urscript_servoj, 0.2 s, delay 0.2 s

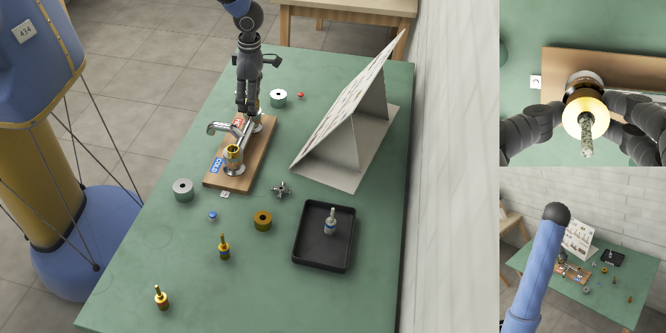R joints 131 3 -144 103 -33 30 -81, 758 9 114, 0 0 -100, -6 -100 0, 33, tips 0 -27 176, 15 28 178, -15 28 177. Torso joints 650. Base. Camera 977 -978 894, -16 68 -72, 98 20 -3
servoj([2.2837, 0.0569, -2.5165, 1.7960, -0.5810, 0.5235, -1.4215])
rq_move(201)
set_thumb([0.000, -0.027, 0.176])
set_index([0.015, 0.028, 0.178])
set_middle([-0.015, 0.028, 0.177])
set_torso([0.650])
set_base([0.000, 0.000, 0.0000])

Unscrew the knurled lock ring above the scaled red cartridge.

servoj([2.3080, 0.0325, -2.5570, 1.8034, -0.5173, 0.5316, -2.1536])
rq_move(225)
set_thumb([0.000, -0.002, 0.166])
set_index([0.015, 0.007, 0.171])
set_middle([-0.015, 0.009, 0.171])
set_torso([0.649])
set_base([0.000, 0.000, 0.0001])
